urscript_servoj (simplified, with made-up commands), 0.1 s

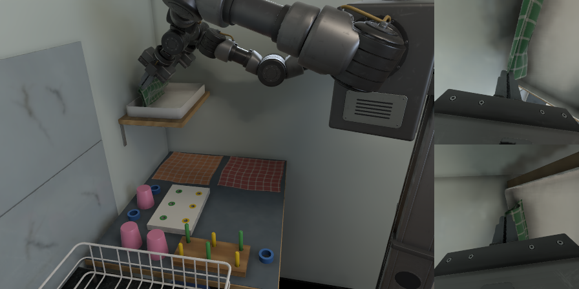R joints 63 -15 -11 56 24 -75 69, 826 -82 1260, 70 8 -71, -68 -22 -70, 3. L joints 111 7 -122 74 -55 -15 83, 761 126 1259, 70 8 -71, -68 -22 -70, 3. Torso joints 932. Base. Camera -3 888 1531, 48 -76 -44, -86 -52 -3
right: servoj([1.1019, -0.2546, -0.1862, 0.9849, 0.4129, -1.3148, 1.2073])
right: rq_move(249)
left: servoj([1.9388, 0.1255, -2.1234, 1.2962, -0.9646, -0.2663, 1.4435])
left: rq_move(248)
set_torso([0.932])
set_base([0.000, 0.000, 0.0000])

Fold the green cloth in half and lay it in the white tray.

right: servoj([1.0575, -0.2356, -0.2283, 1.0655, 0.4435, -1.3716, 1.1943])
right: rq_move(245)
left: servoj([1.9331, 0.1351, -2.1089, 1.3509, -0.9833, -0.2868, 1.4840])
left: rq_move(242)
set_base([0.000, 0.000, -0.0002])
